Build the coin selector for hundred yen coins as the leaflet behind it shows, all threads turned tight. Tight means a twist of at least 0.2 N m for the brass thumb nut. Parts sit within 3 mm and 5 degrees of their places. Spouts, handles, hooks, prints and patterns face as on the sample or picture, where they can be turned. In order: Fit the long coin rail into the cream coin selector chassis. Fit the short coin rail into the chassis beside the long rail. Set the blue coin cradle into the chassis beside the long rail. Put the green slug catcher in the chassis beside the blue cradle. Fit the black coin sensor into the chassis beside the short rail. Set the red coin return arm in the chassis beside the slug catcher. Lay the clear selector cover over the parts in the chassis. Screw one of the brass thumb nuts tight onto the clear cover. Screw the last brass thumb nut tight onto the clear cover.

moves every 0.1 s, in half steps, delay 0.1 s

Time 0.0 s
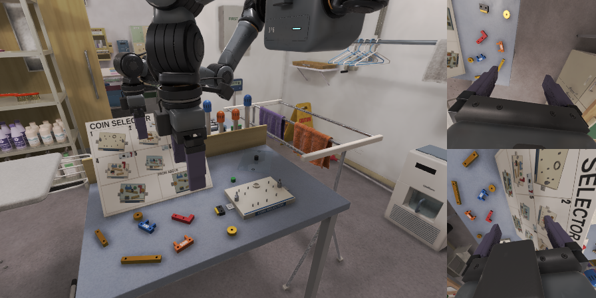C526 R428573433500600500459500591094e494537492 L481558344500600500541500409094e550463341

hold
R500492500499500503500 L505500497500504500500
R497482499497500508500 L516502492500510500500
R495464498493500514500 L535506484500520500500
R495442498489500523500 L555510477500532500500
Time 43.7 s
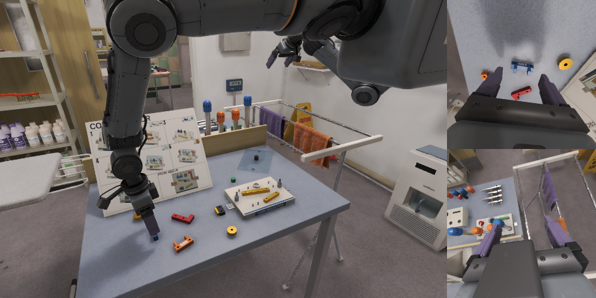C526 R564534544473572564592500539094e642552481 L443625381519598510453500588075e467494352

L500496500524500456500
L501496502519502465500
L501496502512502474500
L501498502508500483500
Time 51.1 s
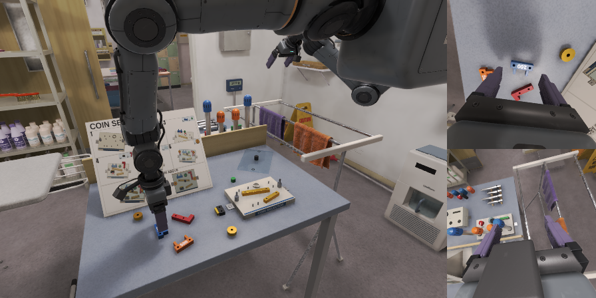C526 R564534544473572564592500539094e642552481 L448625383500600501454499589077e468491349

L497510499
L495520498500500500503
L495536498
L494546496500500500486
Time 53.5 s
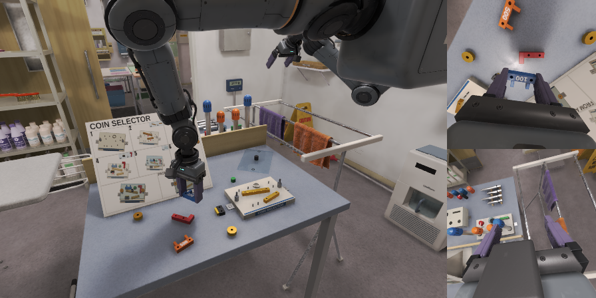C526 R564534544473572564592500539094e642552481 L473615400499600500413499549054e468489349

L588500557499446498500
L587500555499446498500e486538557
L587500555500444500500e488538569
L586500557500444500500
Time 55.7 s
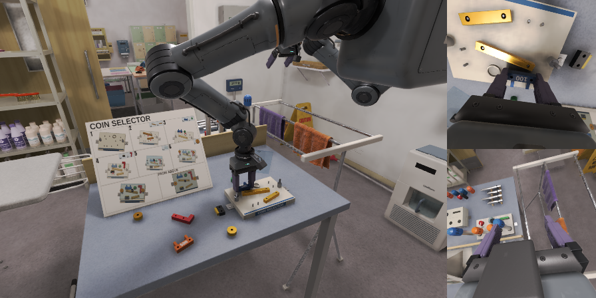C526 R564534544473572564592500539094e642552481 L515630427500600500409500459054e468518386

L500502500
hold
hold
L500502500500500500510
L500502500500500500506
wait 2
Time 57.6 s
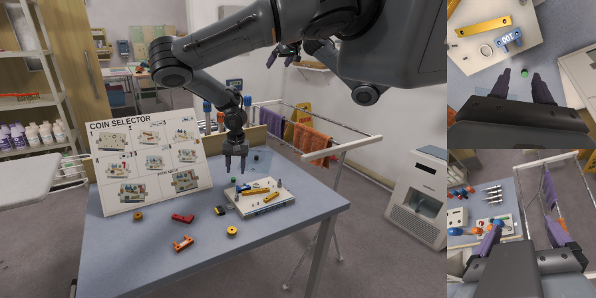C526 R564534544473572564592500539094e642552481 L508622446500600500403500524045e468514397

L497512512501512502500
L499506503
hold
hold
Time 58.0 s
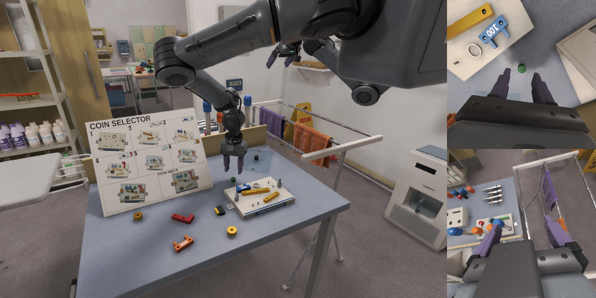C526 R564534544473572564592500539094e642552481 L507624450499600500407499536045e469514401

L500508500
L500520500
L499536498
L500544500500498500483
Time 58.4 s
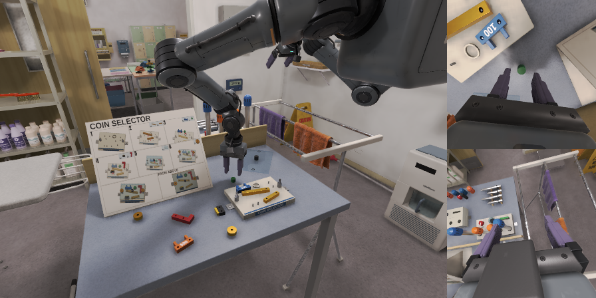C526 R564534544473572564592500539094e642552481 L507628450499600500407499536045e470516401

L500538500
L500524500500500500460
L498512501500500500460
L500504500500500500463
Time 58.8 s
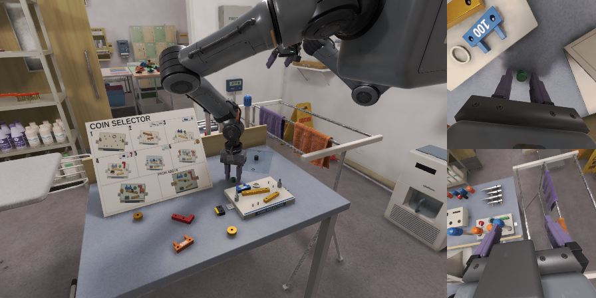C526 R564534544473572564592500539094e642552481 L507634450499600500407499536030e471519402

hold
L499498498
L499490498
L500478500
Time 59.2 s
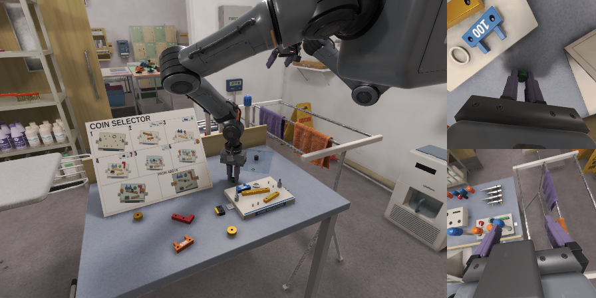C526 R564534544473572564592500539094e642552481 L507634450499600500407500536019e471519402

L504458498500506500500
L512444492500514500500
L531448477500534500500e489474494
L551460461500556500500e493480499
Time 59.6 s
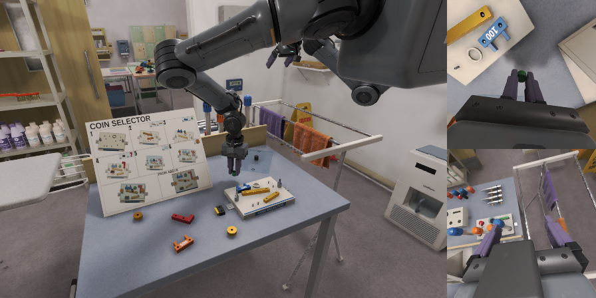C526 R564534544473572564592500539094e642552481 L509624448499600500410499543019e469516400

L561478455500566500500e499494503
L562496454499568498500e504506509
L559508455497564499500
L551512461500556500500
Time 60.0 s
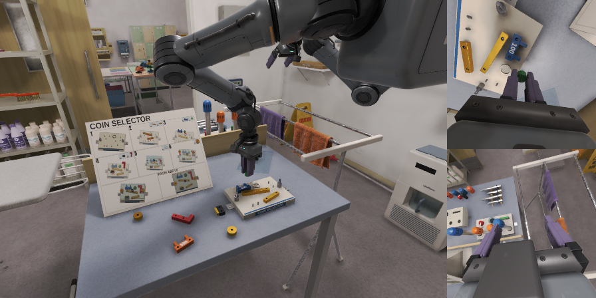C526 R564534544473572564592500539094e642552481 L522621438500600500441500581019e468514401

L535514475500538500500
L517514485500520500500
L507508497500508500500
hold
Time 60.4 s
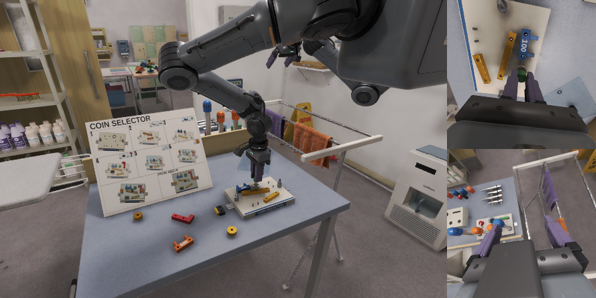C526 R564534544473572564592500539094e642552481 L528624434500600500464500593019e470517403

hold
hold
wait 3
L500508500
L500516500
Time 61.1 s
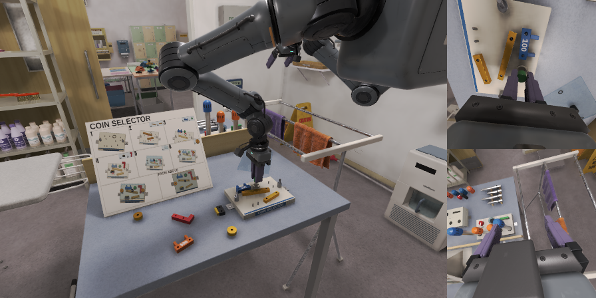C526 R564534544473572564592500539094e642552481 L528624434500600500463500593019e471518403

L500520500
L500520500
L501518502
L500514500
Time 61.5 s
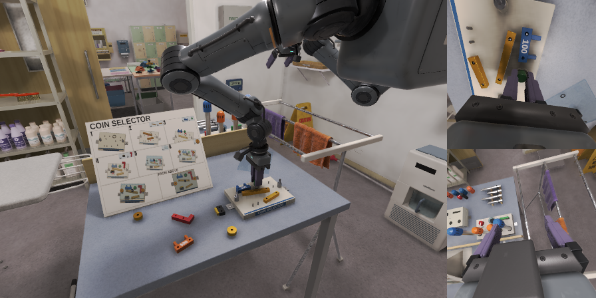C526 R564534544473572564592500539094e642552481 L528629434500600500463500593019e471520404

hold
L500504500
hold
hold
L500504500500500500512
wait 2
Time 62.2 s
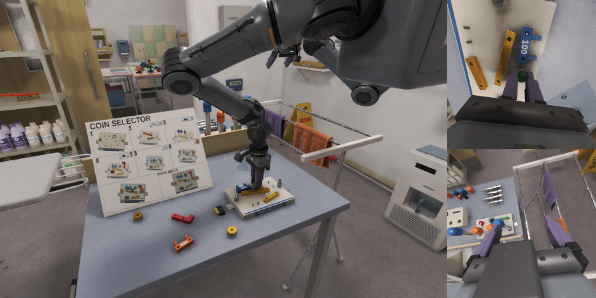C526 R564534544473572564592500539094e642552481 L528629434500600500463500593019e472520404

hold
hold
hold
L500492500
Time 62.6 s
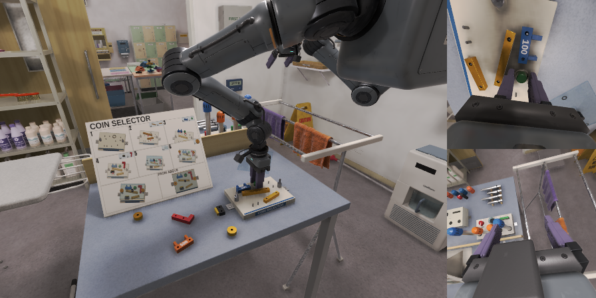C526 R564534544473572564592500539094e642552481 L528630434500600500463500593031e472520404

L500482500
L496466495
L489448490
L469450475500500500509e475458459
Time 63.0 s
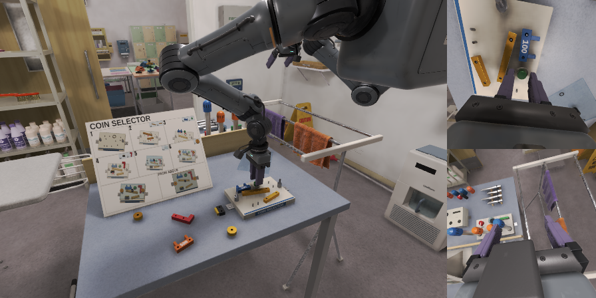C526 R564534544473572564592500539094e642552481 L528624433500600500463500593031e471518403

L443470452e469454422
L423488434500500500517e471452394
L419496429
L418500432500500500524
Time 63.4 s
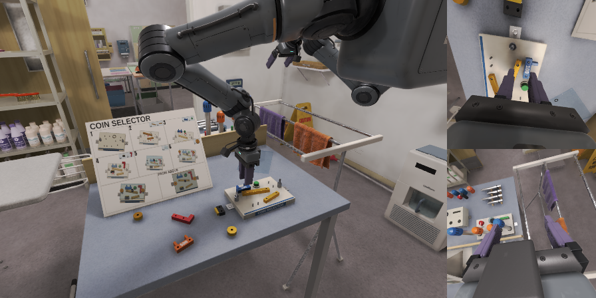C526 R564534544473572564592500539094e642552481 L515618422500600500463500593033e465509387

L418506432
L425512438500500500506
L439524449
L458530466
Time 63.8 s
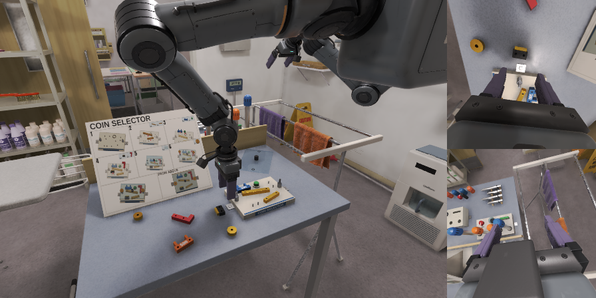C526 R564534544473572564592500539094e642552480 L497621407500600500463500593061e465499362

L479528483
L493518494
L499508498
L500502500
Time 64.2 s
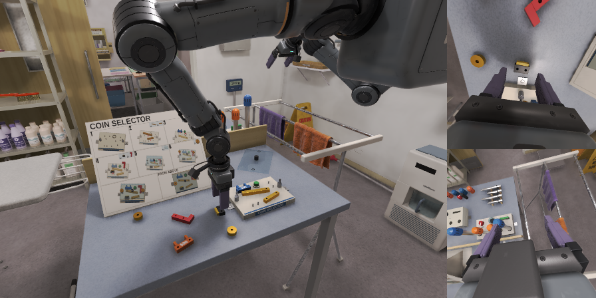C526 R564534544473572564592500539094e642552481 L494625404500600500463500593061e465499361

hold
hold
L500508500
L500520500
L500534500
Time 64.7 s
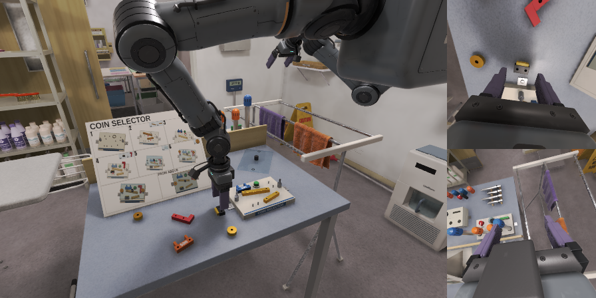C526 R564534544473572564592500539094e642552481 L494626404500600500463500593061e465500362

L501544502500500500484
L500538500
L500524500500500500460
L500512500500500500460
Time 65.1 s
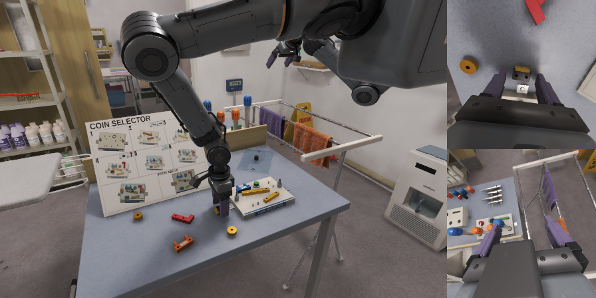C526 R564534544473572564592500539094e642552481 L494635404500600500463500593061e465505367

L500504500500500500460
L500500500500500500460
L500498500500500500464
hold
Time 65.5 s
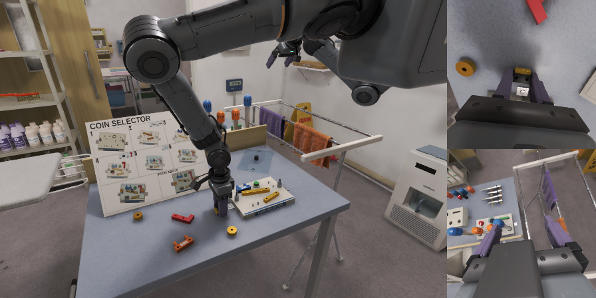C526 R564534544473572564592500539094e642552481 L494635404500600500463500593035e465505368

L500498500
L500490500
L500474500500502500500
L504450500500508500500
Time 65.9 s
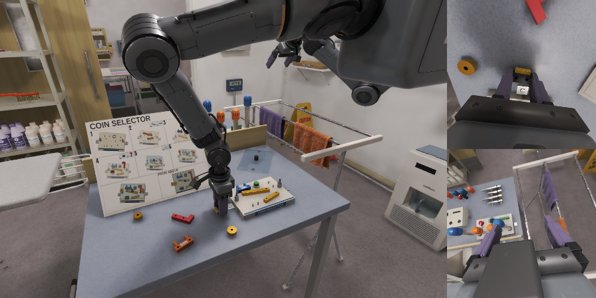C526 R564534544473572564592500539094e642552481 L494634404500600500464500593035e465505367

L513432500500518500500
L529432500500542500500
L542442501500562500500
L550460503500574500500
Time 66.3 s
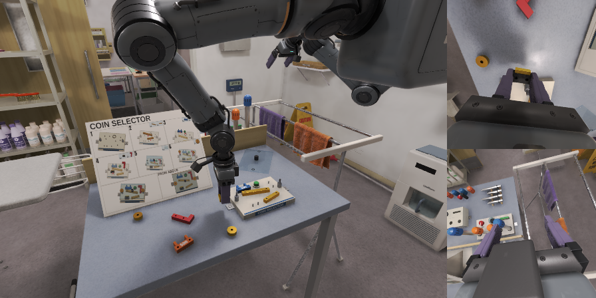C526 R564534544473572564592500539094e642552481 L500618404500600500493500600035e465498360

L554480502500576500500
L556492503500578500500e494512534
L555500501500578500500
L551504505500576500500
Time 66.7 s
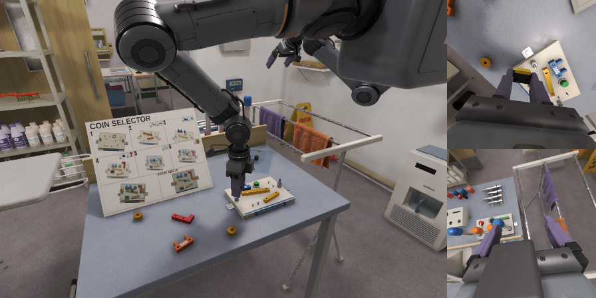C526 R564534544473572564592500539094e642552481 L511616405500600501550499587035e464500366

L553512500498576501500
L552524503500572500500
L545534501500564500500
L527534501500542500500
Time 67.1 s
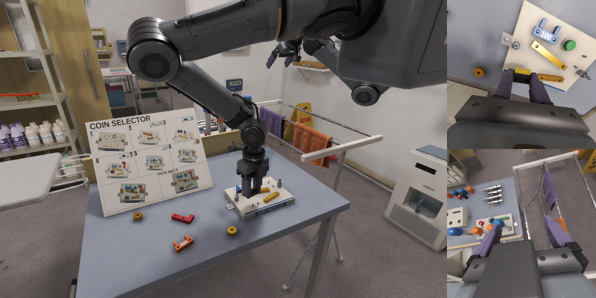C526 R564534544473572564592500539094e642552481 L522621406500600500588500548035e464508377

L512528501500518500500
L503514501
hold
L499500498500500500500
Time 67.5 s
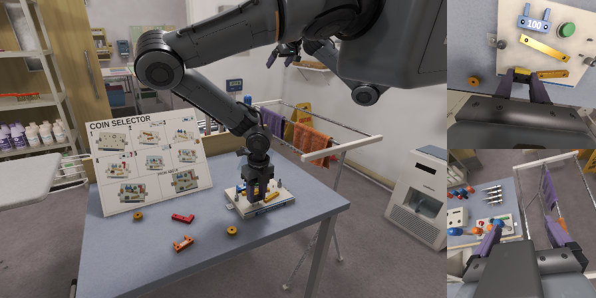C526 R564534544473572564592500539094e642552481 L524624406500600500591500541035e465511379

hold
hold
L500508500
L501518502
L501522502
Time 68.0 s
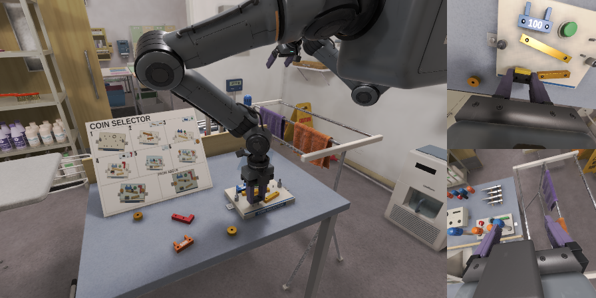C526 R564534544473572564592500539094e642552481 L524626406500600500591500541035e465512380

L500520500
L499516498
L498514501
L500508500
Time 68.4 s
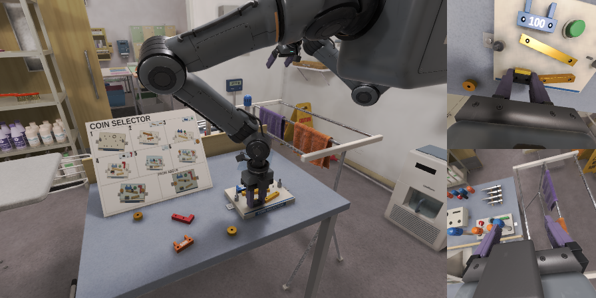C526 R564534544473572564592500539094e642552481 L524630406500600500591500541035e466514381

L500502500
hold
hold
L500502500500500500510
L500502500500500500508
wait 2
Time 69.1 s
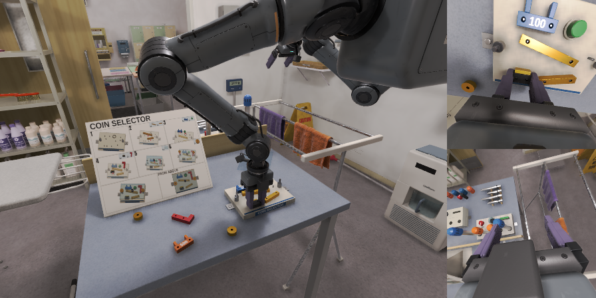C526 R564534544473572564592500539094e642552481 L524630406500600500591500541035e466514381

hold
hold
L500494500
L500486500
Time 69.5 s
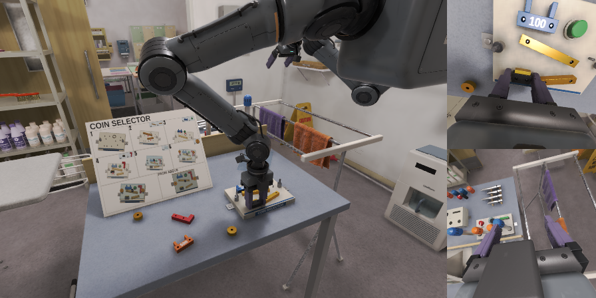C526 R564534544473572564592500539094e642552481 L524631406500600500591500541043e466514381

L497470499500502500500e493480494
L491452500500504500500
L467450495500512500510
L435466488500524500500
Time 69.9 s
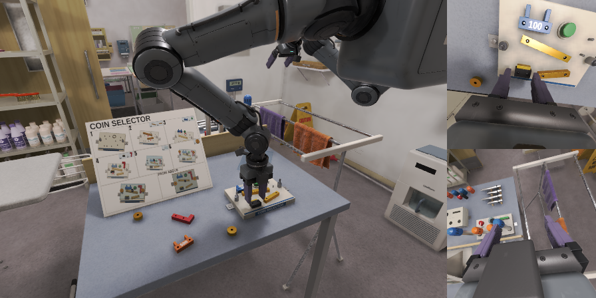C526 R564534544473572564592500539094e642552481 L521621405500600501593500537043e464507376

L413482483500532500518
L405492484500536500500
L401498486500536500511
L400500484500536500500
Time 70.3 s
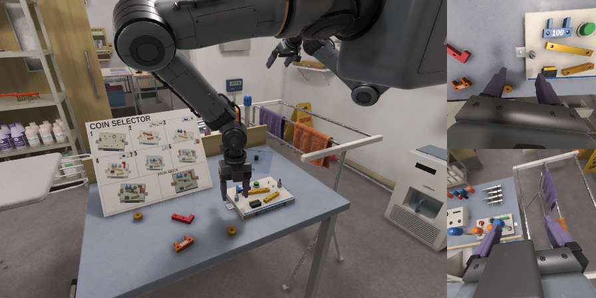C526 R564534544473572564592500539094e642552481 L503619402500600500599500515068e465499362

L400500484500538500509
L402500483500538500500
L403502485500538500508
L405506484500536500500
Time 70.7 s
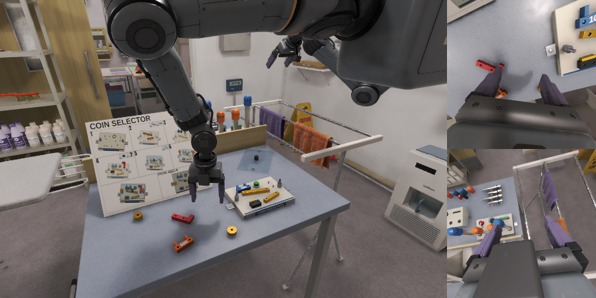C526 R564534544473572564592500539094e642552481 L481619398500600500599500487086e467493351

L412512485501532502505
L428520487499528503500
L453524493498520501500
L475522498500510500500
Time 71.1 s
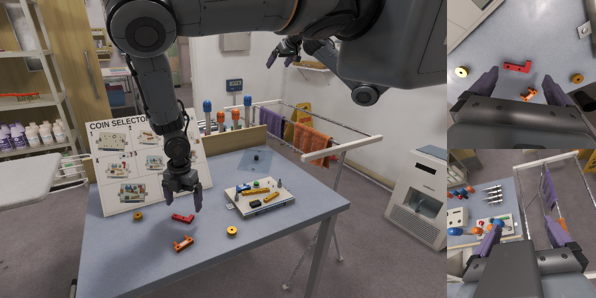C526 R564534544473572564592500539094e642552481 L463623395500600500593500463092e467493351

L490516498
hold
hold
hold
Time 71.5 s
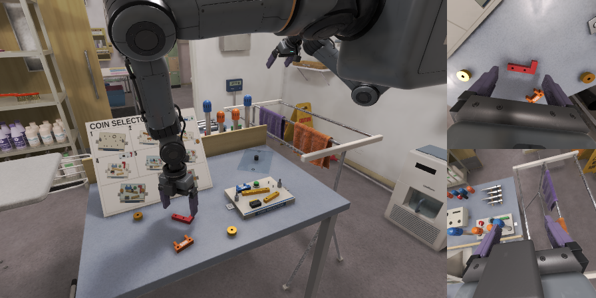C526 R564534544473572564592500539094e642552481 L462625395500600500592500462092e467494353

hold
L500510500
L500522500
L501536502
L500544500500500500485
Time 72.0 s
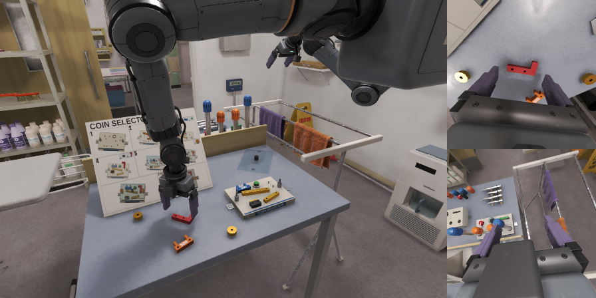C526 R564534544473572564592500539094e642552481 L462627395500600500592500462092e466495354

L500536500
L500524500500500500460
L500512500500500500460
L500504500500500500460
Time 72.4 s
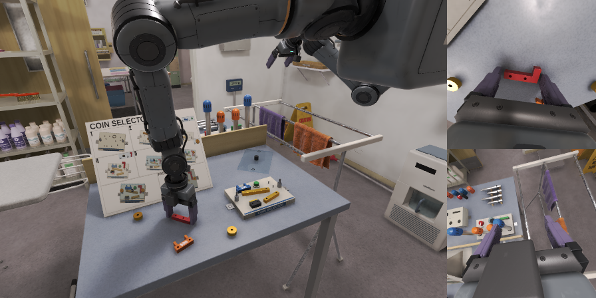C526 R564534544473572564592500539094e642552481 L462635395500600500592500462073e465499360

L502502499500500500490
L502500499500500500490
L502490499500500500490
L500476500
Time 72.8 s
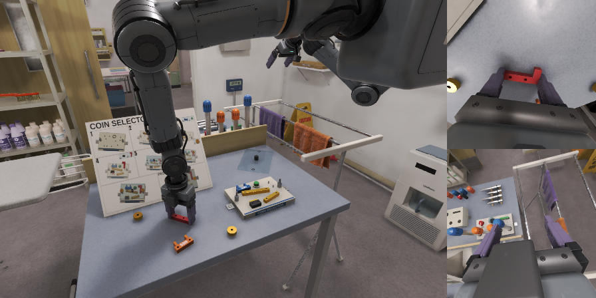C526 R564534544473572564592500539094e642552481 L462635395500600500592500462068e465499359

L503456501500496500500
L511438506500490500500
L532428516500472500500
L555432528500454500500
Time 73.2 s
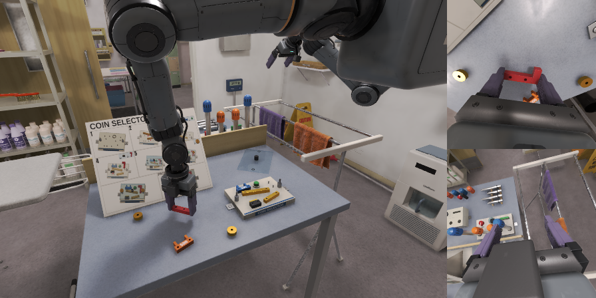C526 R564534544473572564592500539094e642552481 L464624396500600500595500468068e467494354

L572454537500440500500
L584478543500430500500
L586494544500426500500
L586500544499426498500
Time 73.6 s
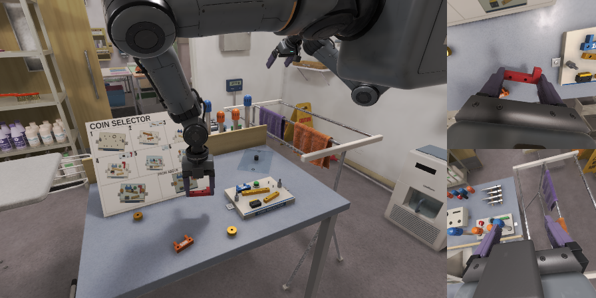C526 R564534544473572564592500539094e642552481 L482616406499600500598501522068e466494354

L586500544501426497500e486524566
L586500544500426500500e485524573
L584500543500426500500
L589502541499426498500
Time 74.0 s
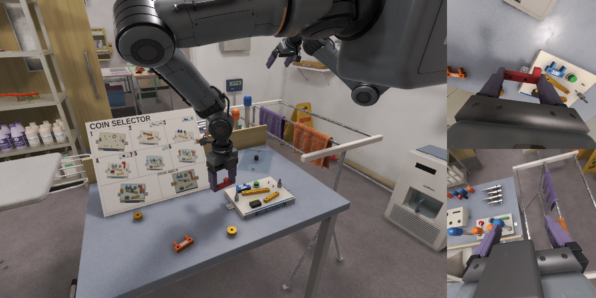C526 R564534544473572564592500539094e642552481 L501616415500600500571500570068e463500369

L588500543500426500500
L586500544500426500500
L586500544500426500500
L587502541500426500500e524546601
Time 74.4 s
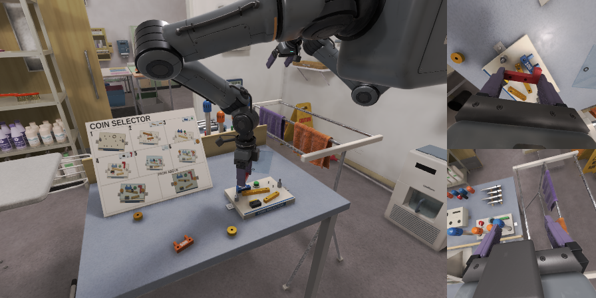C526 R564534544473572564592500539094e642552481 L520616425500600500524500597068e465509389

L585506542500424500500e534544603
L583512541500426500500
L571524535500438500500
L554536526500454500500
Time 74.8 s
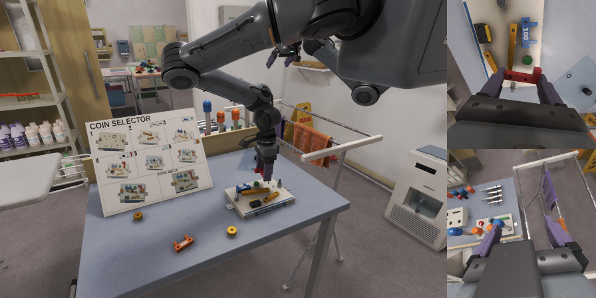C526 R564534544473572564592500539094e642552481 L538619434499600500472500596068e474520410

L529534515500472500500
L510526507
L500514500
hold
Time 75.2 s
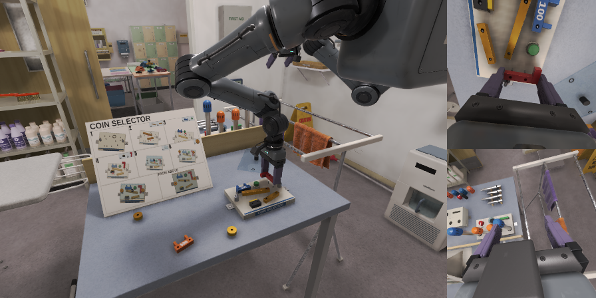C526 R564534544473572564592500539094e642552481 L542624436499600500460500592068e478525413

L499500498500498500500
hold
hold
L500508500
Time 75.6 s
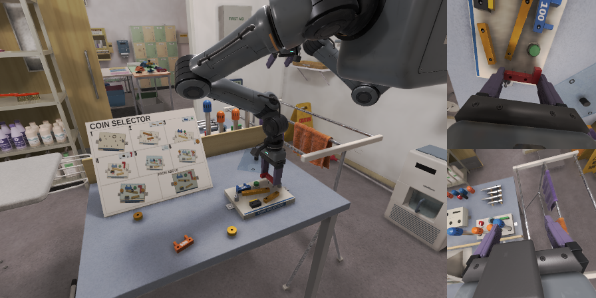C526 R564534544473572564592500539094e642552481 L542625436499600500459500591068e478525413

L498516501
L500520500
L500518500
L500516500
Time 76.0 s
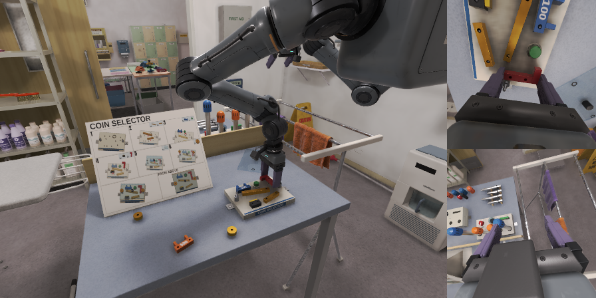C526 R564534544473572564592500539094e642552481 L542628436499600500459500591068e478526412

L500514500
L500508500
hold
L500502500
hold
L500502500500500500511
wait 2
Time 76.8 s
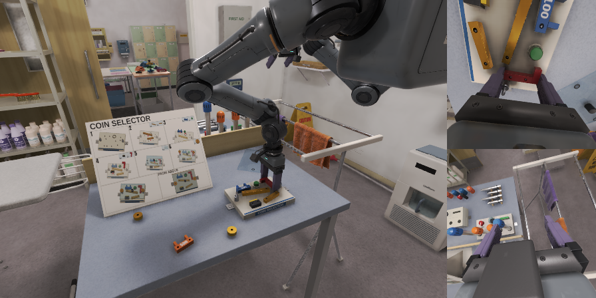C526 R564534544473572564592500539094e642552481 L542630436500600500459500591068e479528412

hold
hold
hold
L500498500
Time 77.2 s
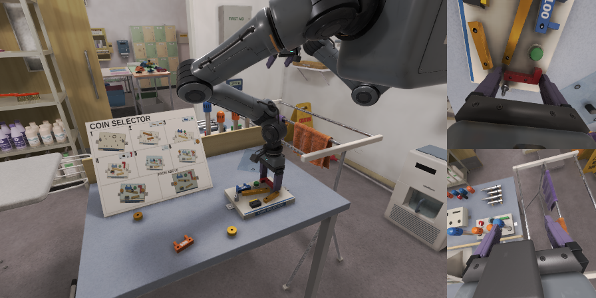C526 R564534544473572564592500539094e642552481 L542630436500600500459500591079e479528412

L500490500
L499476503
L498456510500502500500
L497444523500506500492e494472520
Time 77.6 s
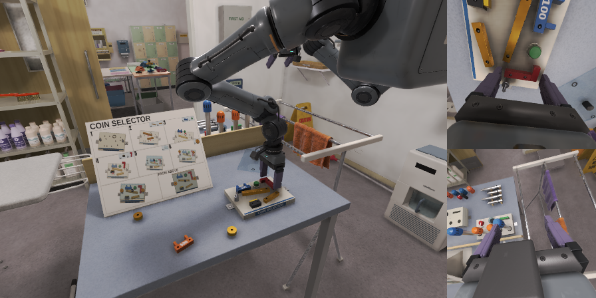C526 R564534544473572564592500539094e642552481 L542627436500600500460500591079e478527412

L495458557500512500500e502470539
L494478588500518500485e514478551
L495492604500522500500e523484555
L493498604500524500493
